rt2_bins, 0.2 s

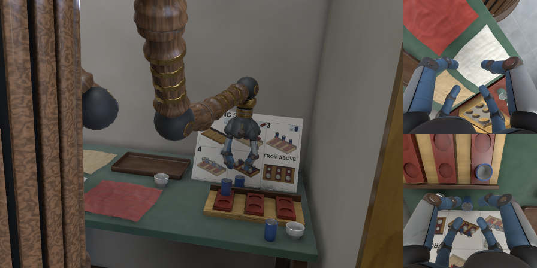R 719 -284 122, -1 1 -100, 56 83 0, 60, tips 0 -40 179, 39 0 179, 0 40 179, -40 0 179. L 449 301 199, 0 -1 -100, -98 -18 0, 79, tips 0 50 179, 49 0 179, 0 -49 179, -49 0 179. Base. Camera -587 -576 617, 91 31 -28, 34 -94 6

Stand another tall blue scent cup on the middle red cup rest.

0 140 126 121 128 128 128 177 128 128 128 128 128 128 128 128 128 128 128 128 128 128 128 128 128 128 151 128 128 128 128 128 128 128 128 128 128 128 128 128 128 128
